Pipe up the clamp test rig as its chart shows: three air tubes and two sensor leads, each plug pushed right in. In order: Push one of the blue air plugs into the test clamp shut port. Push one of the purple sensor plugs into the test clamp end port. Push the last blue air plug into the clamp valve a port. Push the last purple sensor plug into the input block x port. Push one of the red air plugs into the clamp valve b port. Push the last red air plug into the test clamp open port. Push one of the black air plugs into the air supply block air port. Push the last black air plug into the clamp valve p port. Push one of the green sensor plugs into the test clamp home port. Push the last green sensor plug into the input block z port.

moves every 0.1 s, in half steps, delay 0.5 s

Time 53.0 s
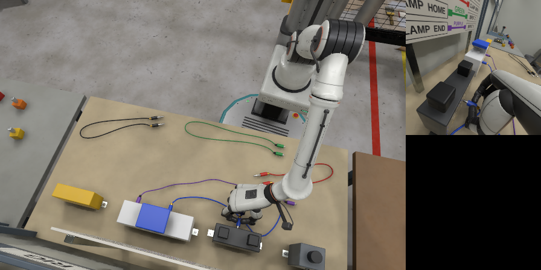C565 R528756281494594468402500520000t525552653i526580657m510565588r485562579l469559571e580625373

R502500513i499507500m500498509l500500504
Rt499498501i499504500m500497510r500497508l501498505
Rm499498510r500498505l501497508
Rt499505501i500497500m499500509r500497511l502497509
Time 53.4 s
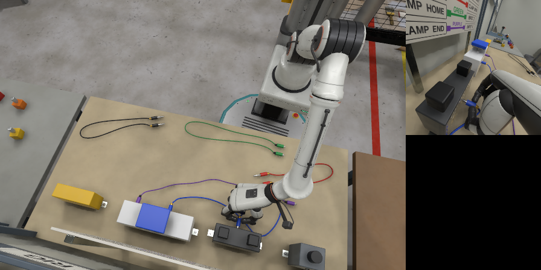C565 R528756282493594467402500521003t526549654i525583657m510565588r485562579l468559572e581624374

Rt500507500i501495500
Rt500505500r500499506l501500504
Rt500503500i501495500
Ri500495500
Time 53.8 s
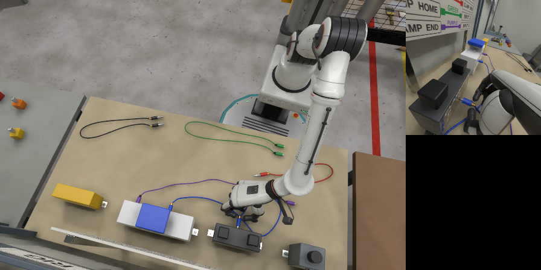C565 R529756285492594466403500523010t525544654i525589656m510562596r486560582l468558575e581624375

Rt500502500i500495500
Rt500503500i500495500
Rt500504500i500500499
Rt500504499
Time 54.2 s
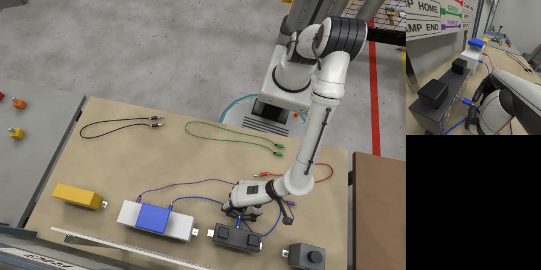C565 R529756285492594466403500523002t525550655i526585657m509562605r486557593l470555584e581624375

Rt500500499i500498499
Rt501506496i502490496m500500498r500500498l500500498
Rt501511494i502486494m500499495r500500496l501500496
Ri502488494r500500496
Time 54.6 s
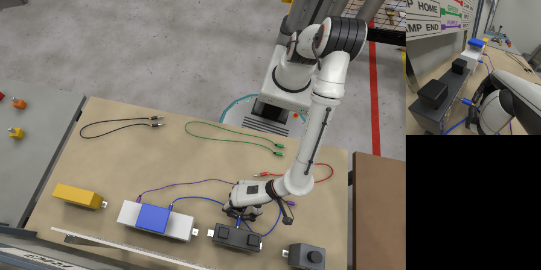C565 R529756285492594466403500523000t524552655i526581658m509562605r486557593l470555585e581624375

R497498492t502513494i503487493m500500495r500500496l501501496
R495498484t502515493i503485492m500500495r500500496l501501496
R496496478t503517491i504483490r500501496
R496496469t503519490i503481489m500500496r500501496l500501497
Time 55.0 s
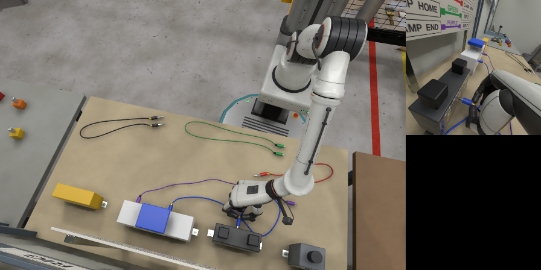C565 R529756285492594466403500523000t525553654i526580656m509562604r486557592l470556584e581624375

R493496465t504521489i504479488m500500496r500501496l500501497
R493496467500498500500t505522488i505478487m500500496r500501496l500501497
Rt504522488m500501496r500501497l500501497
Rr499501497
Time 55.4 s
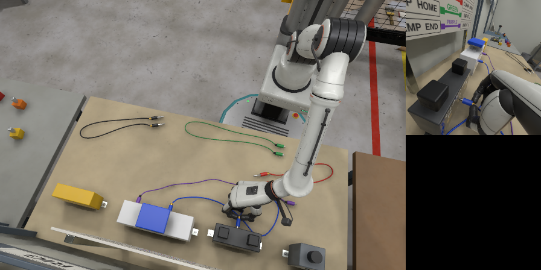C565 R528756284492594466403500524000t524555653i526579656m509562597r486557587l470556578e581624374

R497496476
Rm500502498r499502499l500501499
R498494478t505521489m500501499
R498494490t504514493i503486492m500500503r500500502l501499502
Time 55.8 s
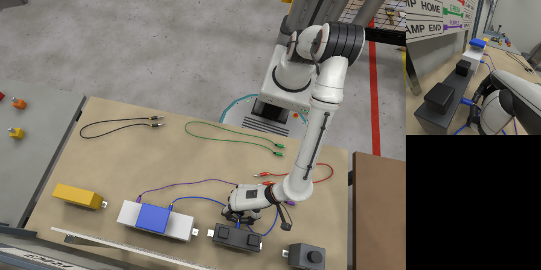C565 R527757281491594466403500525000t523555653i526579655m509562592r486558582l470558575e581626372

R502496501t502499499i500500498m500499506r500498509l502497504
R501496503t501488503i498511501m500497511r500498507l502496508
R502496501t501486503i498513501m500499512r500499505l501498509
Rt500487502i498512502r500500503
Rt500495500i499504501m500500503r500500503
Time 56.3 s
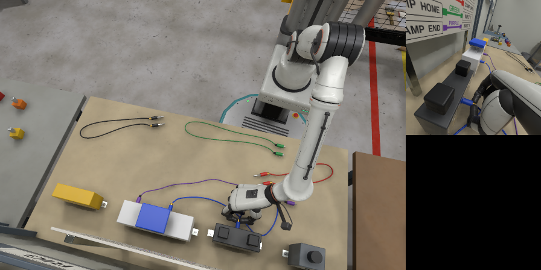C565 R527757281491593465403500525000t523555653i526579655m509564589r485560580l469559573e581626372

Rt500500499m500500502r500500503l500500502
R500496504i500498499r500500503
R502488517r500500503
R506478532
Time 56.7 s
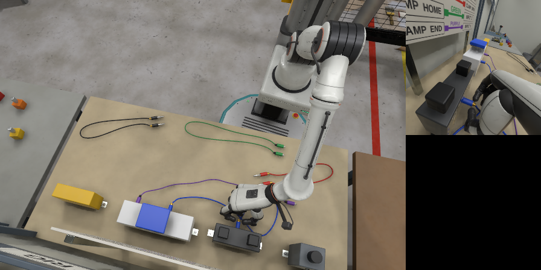C565 R528756281492593465403500524011t524543656i525590656m509561602r486557588l470555582e581625373

R510472546
R511468549
R510460541498494499500
R508454531499484497500
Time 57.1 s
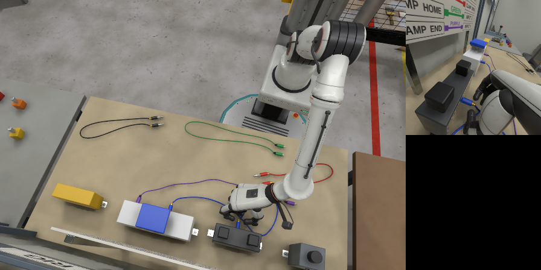C565 R528756282492594466403500523014t524541655i524592657m509561605r486557592l470555585e581625373

R509456521499474497500
R512464511502468496500
R519474507504464497500
R522478509504464497500
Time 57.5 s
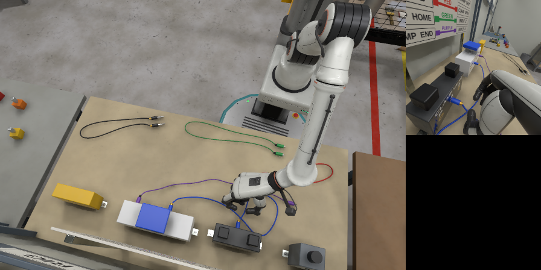C565 R530749291492593465403500523013t524542655i524592656m509561605r486557594l470555585e583619381

R527482509501464498500
R529484509501464498500
R531488510501464498500
R531490510500464500500
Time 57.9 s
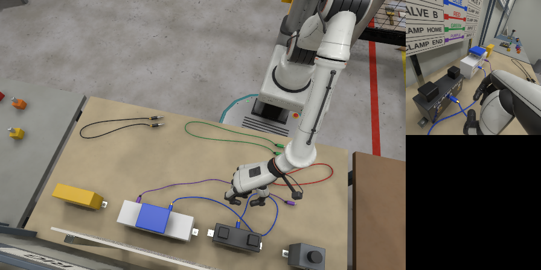C565 R533741294501593464400502502013t524542655i524592656m509561605r486557594l470555585e584611393

R535494511502462501500
R535496511502464501500
R537498511500464500500
R536500510500464500500
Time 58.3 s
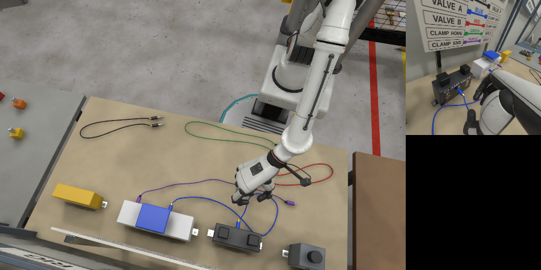C565 R540738296511594468403503475013t524542655i524592656m509561605r486557594l470555585e584608402

R526500507500476500500
R513500505500488500500
R507502504498490499500
R507502504498492499500
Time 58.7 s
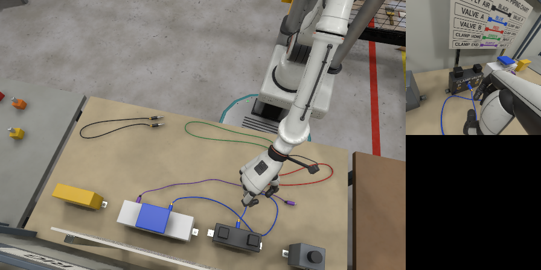C565 R548737298519594473414502449013t524542655i524592656m509561605r486557594l470555585e585606408

R507502504500492500500
R508498502500492500500
R508498502500492500500
R508498502500492500500
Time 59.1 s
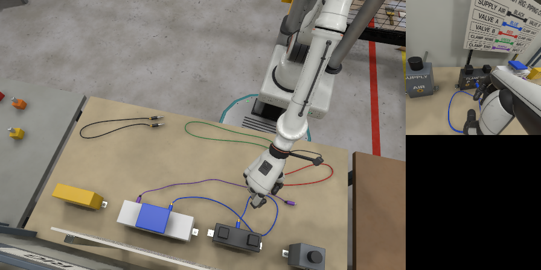C565 R554737299522595477424502435013t524542655i524592656m509561605r486557594l470555585e585605410

R507500504500492500500
hold
hold
hold
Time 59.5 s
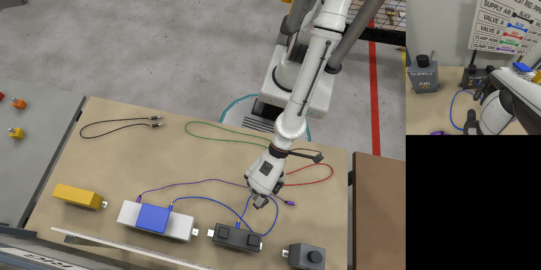C565 R555737300524595478428502431013t524542655i524592656m509561605r486557594l470555585e585605411

R505508503501492498500
R514520503503484499500
R522534505505476498500
R529542506504470497500
R531544505501466498500
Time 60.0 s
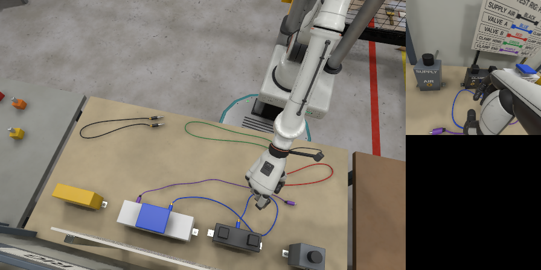C565 R557737300525595479431502427013t524542655i524592656m509561605r486557594l470555585e585605411

R530540502498466499500
R528536503496468500500
R523532503493470501500
R517524502493476501500
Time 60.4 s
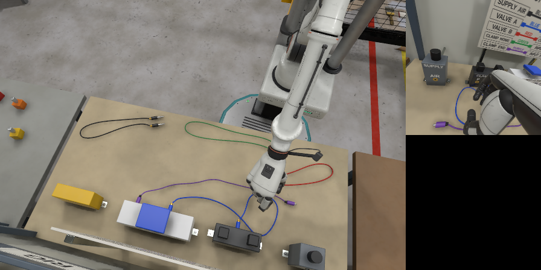C565 R560742301527595485440504420013t524542655i524592656m509561605r486557594l470555585e583606407

R511518501494482499500
R506510501496490500500
hold
R501498503498500499500
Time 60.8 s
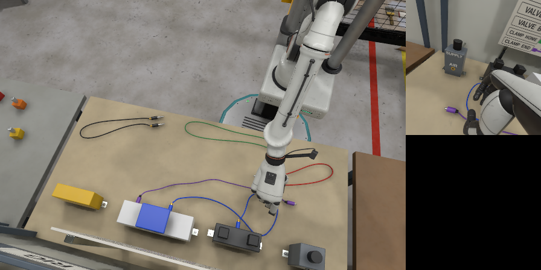C565 R567751302531595492462504407013t524542655i524592656m509561605r486557594l470555585e579610399

hold
hold
R516506499501502498500
R531514496
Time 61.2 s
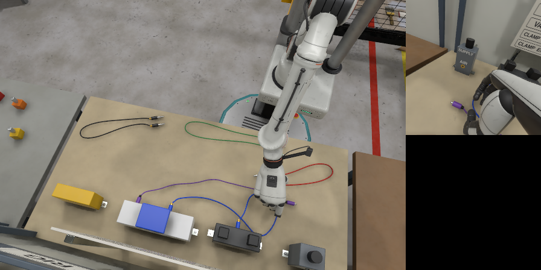C565 R570756302531595492476500403013t524542655i524592656m509561605r486557594l470555585e576612395

R539520494500504500500
R539522495
R528524499500502500500
R513522500
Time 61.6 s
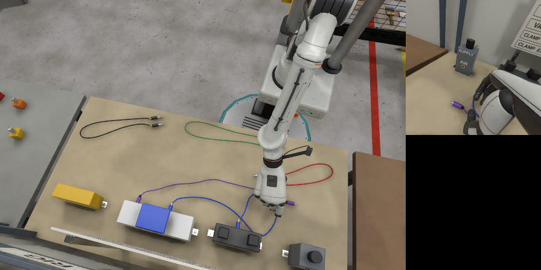C565 R570756302531595492476500403013t524542655i524592656m509561605r486557594l470555585e576612395

R505520498
R503516499
R502510501
hold
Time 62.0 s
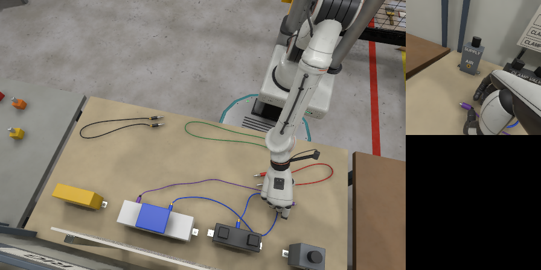C565 R577760300532594492474500403013t524542655i524592656m509561605r486557594l470555585e578613391

Rt499502500i500498500m500500499r500500499l501500498
Rt500504499i501495499m500500495r500500496l501500496
Rt500505498i501494498
Rt500505499m500500495r500500496l501501496
